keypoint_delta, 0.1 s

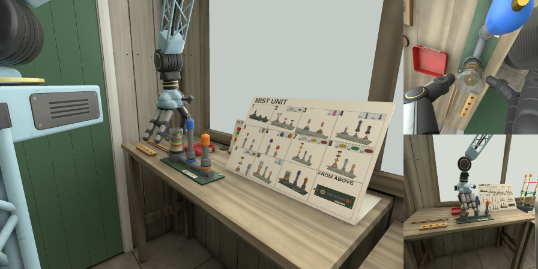R -109 188 847, 5 100 7, -60 9 -79, 68, tips 0 -47 173, 30 123 159, 0 45 175, -30 124 158. Camera 312, 0 23 97, 100 1 0

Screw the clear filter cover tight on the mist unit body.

R504500498467501512521500494t500500501i500502498r500501499
